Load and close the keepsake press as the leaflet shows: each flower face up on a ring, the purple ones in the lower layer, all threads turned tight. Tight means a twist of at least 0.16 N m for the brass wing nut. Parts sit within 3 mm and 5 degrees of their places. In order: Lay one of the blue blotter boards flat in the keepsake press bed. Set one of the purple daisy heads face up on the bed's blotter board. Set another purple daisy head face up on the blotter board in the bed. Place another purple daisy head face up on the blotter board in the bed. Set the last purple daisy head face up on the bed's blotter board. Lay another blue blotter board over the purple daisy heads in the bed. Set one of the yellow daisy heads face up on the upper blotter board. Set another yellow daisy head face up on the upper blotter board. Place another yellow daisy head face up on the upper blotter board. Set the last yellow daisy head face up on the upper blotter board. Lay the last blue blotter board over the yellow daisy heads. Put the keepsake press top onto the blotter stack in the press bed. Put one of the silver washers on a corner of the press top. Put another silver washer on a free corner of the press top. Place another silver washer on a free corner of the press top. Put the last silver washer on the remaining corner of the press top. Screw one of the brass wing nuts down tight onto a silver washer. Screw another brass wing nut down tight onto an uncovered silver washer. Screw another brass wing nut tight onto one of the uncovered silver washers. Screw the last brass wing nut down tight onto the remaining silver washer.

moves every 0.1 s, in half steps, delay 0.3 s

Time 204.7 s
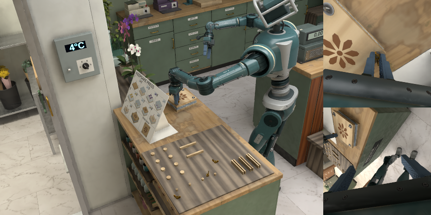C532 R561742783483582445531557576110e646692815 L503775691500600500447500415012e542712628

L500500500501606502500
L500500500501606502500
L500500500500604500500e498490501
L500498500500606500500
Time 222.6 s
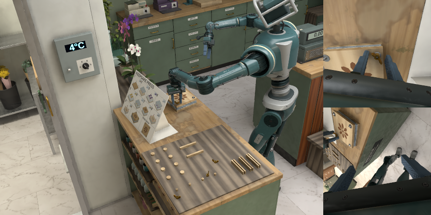C532 R561742783483582445531557576110e646692815 L503776691500600500403500475034e541711628

L500498500500570500500
L500498500501562502500
L500498500501548502500
L500498500500538500500
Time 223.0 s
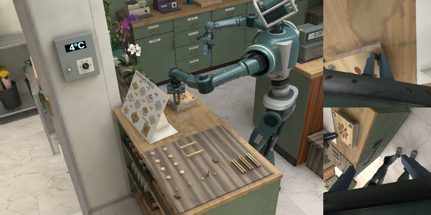C532 R561742783483582445531557576110e646692815 L503776691500600500400500507012e541710628

L500498500500536500500
L500498500500534500500
L500498500500532500500
L500498500501524502500
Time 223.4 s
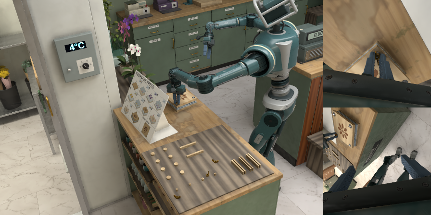C532 R561742783483582445531557576110e646692815 L503776691500600500410500544012e541710628

L500500500500494500500
hold
hold
hold
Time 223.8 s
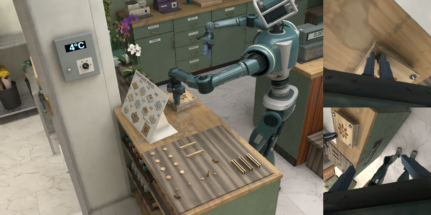C532 R561742783483582445531557576110e646692815 L503776691500600500422499563012e541710628

hold
L500500500500500500521
hold
hold
hold
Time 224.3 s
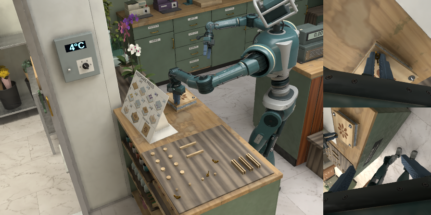C532 R561742783483582445531557576110e646692815 L503776691500600500419500559012e541710628

hold
hold
hold
hold
